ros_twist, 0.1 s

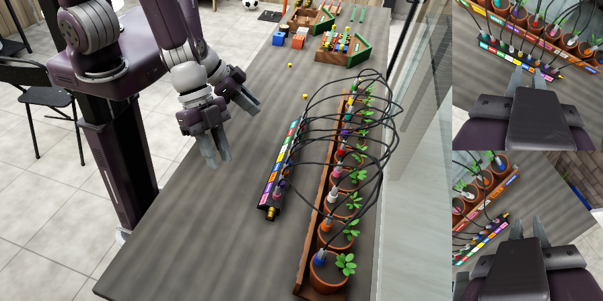R 420 -305 263, 44 -26 -86, -50 -87 1, 25. L 419 -61 235, 68 21 -70, 30 -95 1, 25. Base. Camera 612 -743 742, -27 67 -69, 93 37 0

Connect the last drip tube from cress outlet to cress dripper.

finished: true
